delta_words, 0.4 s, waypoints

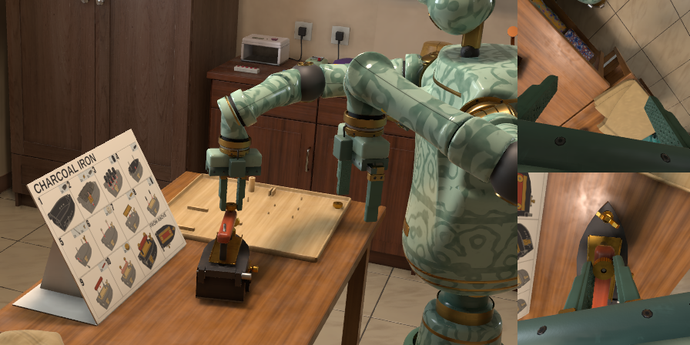R -17 690 1732, -1 100 -1, 97 1 24, 25. L 197 518 1350, 1 100 1, 29 1 -96, 110. Base. Camera 1635, 2 33 94, 100 -6 0

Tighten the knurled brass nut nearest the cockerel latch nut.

R near 1 tipnear 1 cw 51 close 12 L right 0 B500500500
